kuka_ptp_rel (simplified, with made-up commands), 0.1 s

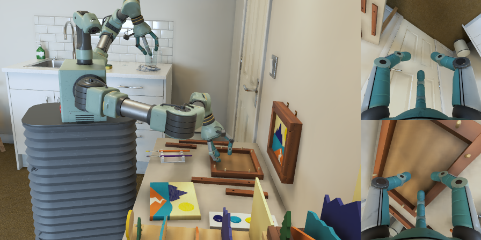R joints 83 45 -88 112 93 -105 -63, 551 -241 39, 40 -12 -91, -87 26 -42, 48, tips 0 -32 147, 27 16 147, -28 16 147. L joints 152 56 -95 122 -109 134 156, 333 280 392, 40 8 -91, -70 67 -24, 47, tips 0 32 147, 27 -16 146, -27 -16 146. Torso joints 267. Base. Camera 79 -1412 593, 23 92 -31, 97 -23 4

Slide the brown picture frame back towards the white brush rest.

R: PTP_REL {A1 -0.29, A2 0.01, A3 -0.28, A4 0.59, A5 -0.25, A6 -0.10, A7 0.72}
R: GRIP(47.6)
L: GRIP(47.2)
